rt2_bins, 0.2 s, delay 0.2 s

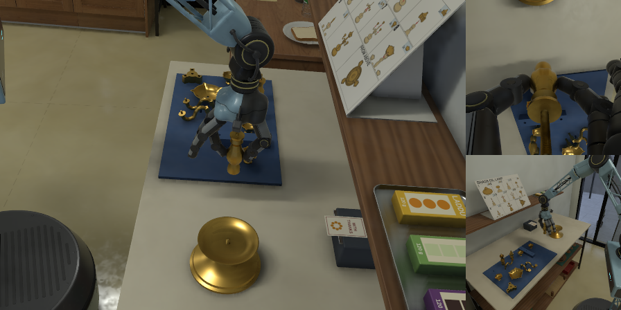R 658 -359 174, -2 0 -100, -87 50 1, 35, tips 0 -30 175, 30 95 176, 0 28 177, -30 96 176. Camera 301 -1159 906, 31 70 -65, 94 -34 8

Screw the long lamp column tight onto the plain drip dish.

0 113 89 129 128 128 124 221 128 128 128 128 128 128 128 128 128 128 128 128
